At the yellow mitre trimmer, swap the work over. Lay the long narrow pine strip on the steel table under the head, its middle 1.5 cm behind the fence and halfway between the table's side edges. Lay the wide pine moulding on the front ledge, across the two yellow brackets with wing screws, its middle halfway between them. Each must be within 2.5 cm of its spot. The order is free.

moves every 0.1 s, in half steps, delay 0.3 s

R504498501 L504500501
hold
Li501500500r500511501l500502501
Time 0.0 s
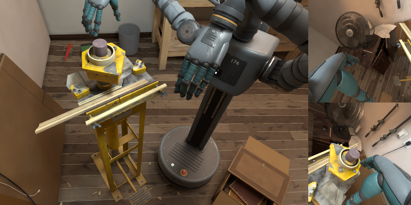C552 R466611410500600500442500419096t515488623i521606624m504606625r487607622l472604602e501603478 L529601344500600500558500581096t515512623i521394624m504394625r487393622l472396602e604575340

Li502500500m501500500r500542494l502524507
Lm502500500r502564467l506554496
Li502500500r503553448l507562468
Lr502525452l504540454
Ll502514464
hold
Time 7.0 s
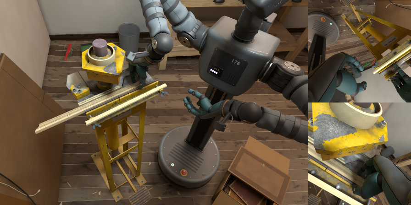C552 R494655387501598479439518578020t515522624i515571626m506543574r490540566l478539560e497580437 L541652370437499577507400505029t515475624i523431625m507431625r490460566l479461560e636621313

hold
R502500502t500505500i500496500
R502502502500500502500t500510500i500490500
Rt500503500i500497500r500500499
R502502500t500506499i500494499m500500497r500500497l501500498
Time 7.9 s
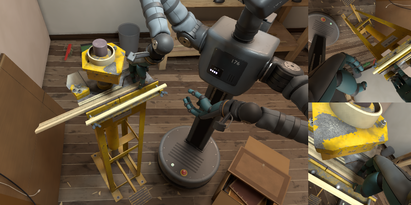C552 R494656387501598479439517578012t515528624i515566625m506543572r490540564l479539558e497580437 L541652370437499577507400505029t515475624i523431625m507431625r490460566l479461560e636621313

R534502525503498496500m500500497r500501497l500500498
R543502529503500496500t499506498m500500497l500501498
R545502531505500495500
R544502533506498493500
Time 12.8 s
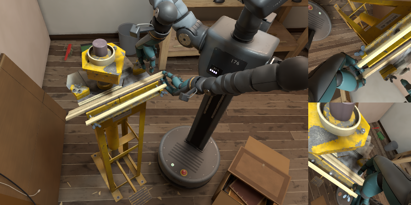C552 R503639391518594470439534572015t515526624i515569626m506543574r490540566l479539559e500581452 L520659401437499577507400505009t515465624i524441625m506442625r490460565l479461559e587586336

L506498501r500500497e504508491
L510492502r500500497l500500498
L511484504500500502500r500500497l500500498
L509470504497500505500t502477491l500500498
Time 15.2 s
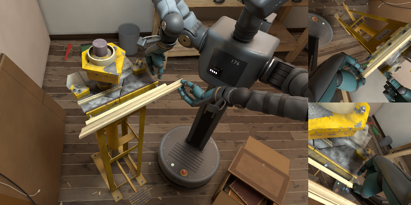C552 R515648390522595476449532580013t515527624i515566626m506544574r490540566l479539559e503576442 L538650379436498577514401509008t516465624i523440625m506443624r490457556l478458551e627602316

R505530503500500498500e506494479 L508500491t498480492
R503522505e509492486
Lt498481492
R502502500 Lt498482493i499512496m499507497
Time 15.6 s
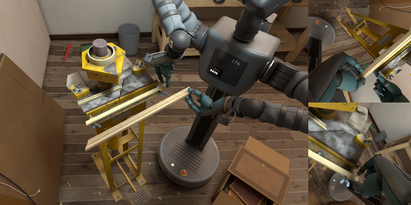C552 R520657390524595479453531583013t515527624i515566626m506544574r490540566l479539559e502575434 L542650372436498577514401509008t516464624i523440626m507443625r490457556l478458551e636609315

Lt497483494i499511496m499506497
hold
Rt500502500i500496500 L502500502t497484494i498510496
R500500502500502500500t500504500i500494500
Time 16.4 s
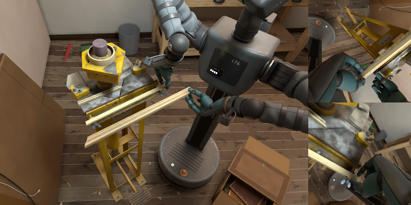C552 R520659390524595478454531583008t515530624i515561626m506544574r490540566l479539559e503575434 L542650372436498577514401509008t515465624i523441625m506443625r490457556l478458551e636609315

Rt500503499i501494498 Lm500507497
Rt501514496i502485494m500500498r500500498l500500498
Rt502525490i504477488m500500497r500500497
Rt503528488i505475487l501500497
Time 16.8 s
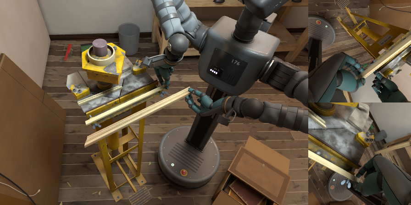C552 R520658390524595478454531583004t515531624i516557626m506544574r490540566l479539559e503575434 L542650373436498577514401509008t514465624i524441625m506442625r490457556l478458551e636609315

R502498502t503529488i505475487m500500497r500500497
R501488504495500505500i504475488m500500497r500500497l501501497
R500478508492500509500t504521491i504479489m500500497e522486523
R494470517493500513500t505516493i503485492m500500497r500500497l500500498e532480535
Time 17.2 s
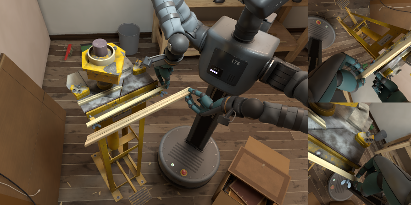C552 R520658390524595478454531583000t514537623i517552624m506544571r490540563l479539557e503575434 L542650372436498577514401509008t514465624i524441625m507442625r490457556l478458551e636609315

R491464527495502515500t506518493i503484492m500500497r500500497l500500498e530486545
R486474528498502512500t505498503i499506504m500500506r500500506l500499505
Rt505499503i499505504
R497500505t505501502
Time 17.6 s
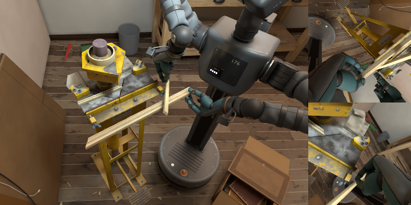C552 R518652393515595473451531582000t510541621i518546622m506544567r491540559l479540554e508572442 L542650372436498577514401509008t514465624i524441625m507442625r490457556l478458551e636609315

Rt503504501
Rt502509498i501490497m500499500r499500499 Lt499483494m499507497
Ri501492497m500500497r500500497l501500497
Rt501504499i500497499
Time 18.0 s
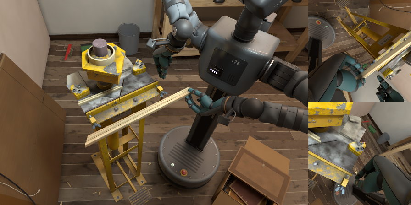C552 R517651394513595473451530582000t514539625i517551626m506544574r491540566l479539559e508572445 L542650372436498577514401509008t514465624i524441625m507442625r490457556l478458551e636609315

Rt502503500i500501501m500500497l500501498
Rt501503499i500503501m500499500r499500500l500500501
Rt502505498i501499499m500500502r499500501
Rt502506497i501495498m500500501r500501500l500500501
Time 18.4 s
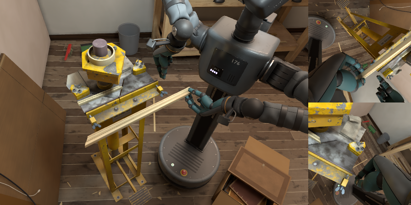C552 R517651395513595473451530582000t513539625i517550625m506544571r491540563l479539557e508572445 L542650373436498577514401509008t514465624i524441625m506442625r490457556l478458551e636609315

Rm500500498r500501498l500501498
Rt501505499
Rt501505499m500500497r500500498
Rr500500498l500500499
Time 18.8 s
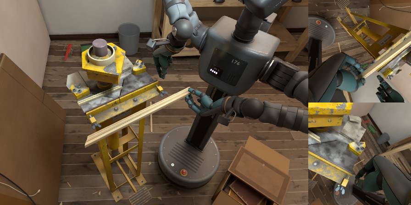C552 R517651395513595473451530582000t514541624i517552625m506544572r490541563l479539558e508572445 L542650373436498577514401509008t514465624i524441625m506442625r490457556l478458551e636609315

R502494502t501504499i500497499r500500499
R499480506t501497500i500503501m500500501r500500501l500500501e492508511
R496460511t501489500i499512501m500500504r500499503l501499503e492512527
R487442524t501486500i499515500m500500505e497516546
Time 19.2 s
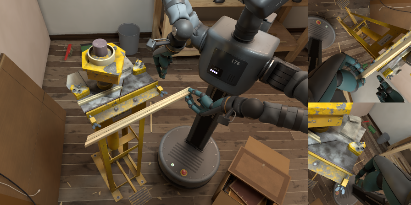C552 R517650395513595473451530582000t514541624i517552625m507544569r490541561l478540555e509572445 L542650372436498577514401509008t514465624i524441625m506442625r490457556l478458551e636609315

R479434543r500499503l501499503
R467434563i499507499r500500502l500500502
R458442577e512542584 L499500504t500482493
R450460584502498500500e526542583 L496500507
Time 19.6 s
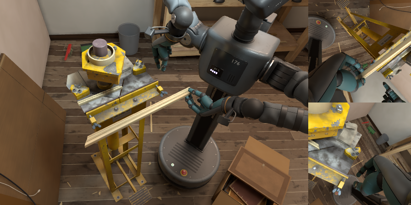C552 R514639400513595473451530582010t515529624i516565626m507543574r490540564l479539558e507576455 L542650372436498577514401509008t514465624i524441625m506442625r490457556l478458551e636609315

R448482587504494499500e525548579 L496500511
R445506589505492497500e528552573 L493500515
R443522590505490497500e541550568 L488502520
R443528590507488497500e549544559 L485502525500502500500
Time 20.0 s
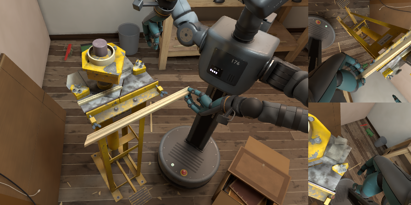C552 R503630417515595474449530581014t515527624i516567625m507544574r490540566l479539560e511587474 L541650374436498577514401509008t515464624i524441625m506442625r490457556l478458551e634608315

R444530593507488497500e558532546 L484502527
R444530593506490499500t500501500e564516535 L482502527
R444530593506490499500e552516527 L482502529
R443530592506488499500 L482502529500502502500
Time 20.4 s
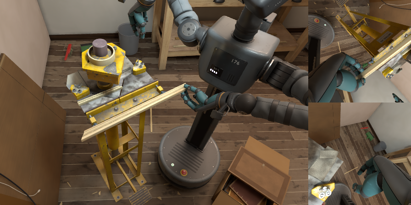C552 R490635437521595478444530577014t515527624i516567625m507544574r490540566l479539560e521598487 L537651379437498577514401509008t515464624i524441625m506442625r490457556l478458551e626603316

R443530592507488497500 L482502529
R443528592509490498500 L484500529
R445528591508490500500 L486502528
R450526584506490499500 L487502522
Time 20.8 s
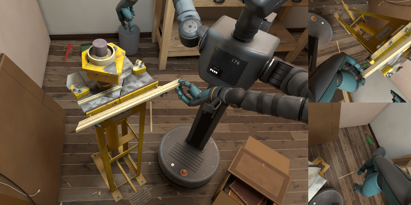C552 R478642457526595483438530573013t515527624i516567625m507544574r490540566l479539560e528603493 L533651385437498578515401509008t515464624i524441625m506442625r490457556l478458551e615595319

R459520571506490499500 L491500516500502502500
R471514551 L494500511
R483508531504496501500 L498500508
R493504515
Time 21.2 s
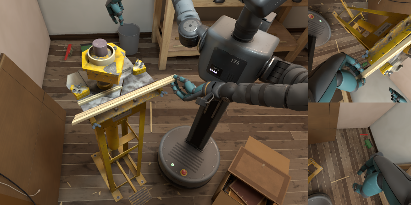C552 R466648475529595488434529569013t515527624i516567625m507544574r490540566l479539560e528606494 L529652390438498578515402509008t515464624i524441625m506442625r490457556l478458551e606590324

hold
hold
R504498501
Li497512496
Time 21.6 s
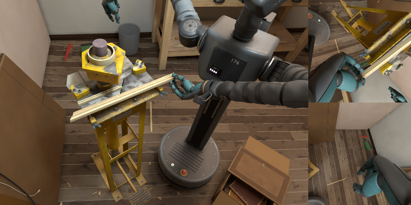C552 R463649479529595490433528568013t515527624i516567625m507544574r490540566l479539560e528606494 L528652391438498578515402509008t515464624i524441625m506442625r490457556l478458551e605589325

R504498501
hold
R504498499
hold
R504498501
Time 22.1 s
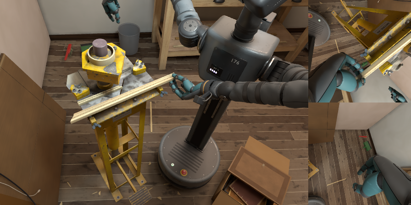C552 R464649479529595490433528569013t515527624i516567625m507544574r490540566l479539560e528606494 L528652391438498578515402509008t515464624i522440626m506443625r490457556l478458551e605589325

hold
L502500500
L502502500500498498500
L504508501501498496500
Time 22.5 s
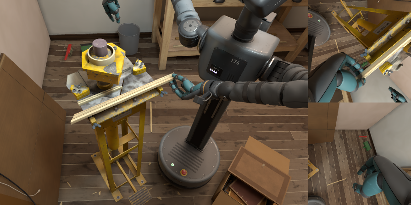C552 R464649479529595490433528569013t515527624i516567625m507544574r490540566l479539560e528606494 L528652391438498578515402509008t515464624i522440626m506443625r490457556l478458551e605589325

L504512501503498496500
L504514501503498495500
L502516498503498495500
L502516500505500495500
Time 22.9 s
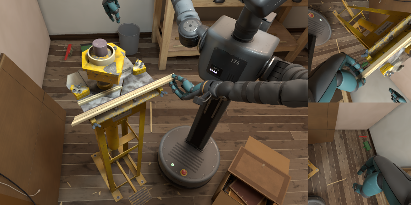C552 R464649479529595490433528569013t515527624i516567625m507544574r490540566l479539560e528606494 L528654392437498578512401508008t515464624i522440626m506443625r490457556l478458551e603589325

L504514501506500493500t499483494i499512496
L504510499504500493500
L502508498504500493500
L502506500506500493500
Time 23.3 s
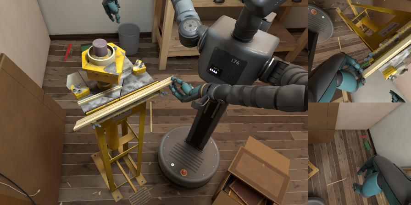C552 R464649479529595490433528569013t515527624i516567625m507544574r490540566l479539560e528606494 L528657392436499577507400504008t514464624i522441626m506442625r490457556l478458551e602593323

L502504500505500495500
L504502501503500495500t500484494i499509496m500506497
L504500501
Lt501485495
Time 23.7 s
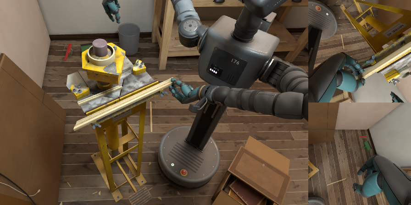C552 R464649479529595490433528569013t515527624i516567625m507544574r490540566l479539560e528606494 L528659391436499577502400501008t513465624i523442625m506442625r490457556l478458551e602598320

Lt501483494i498510497m500508497
Lt502481493i498511496m499509496
Rt500499500i499501500 Lt502480493
Rt500493501i499509502
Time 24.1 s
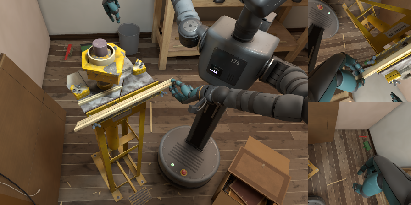C552 R464649479529595490433528569013t515527624i516567625m507544574r490540566l479539560e528606494 L528659391436500577500400500008t513465624i523442625m507442625r490457556l478458551e602598320

Rt500480502i499523502
Rt500468500i500532499
Rt500467497i501529496
Rt500478497i501518496
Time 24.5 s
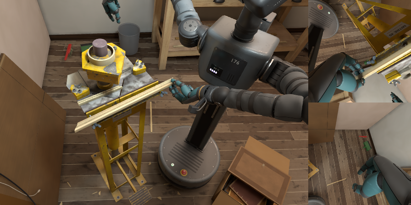C552 R464649479529595490433528569025t515521625i515577627m507544574r490540566l479539560e528606494 L528659391436500577500400500008t513464624i523442625m506442625r490457556l478458551e602598320

hold
Ri500502500
hold
R504504503t500508501i500488502 Lt502488496i499507498m500506498
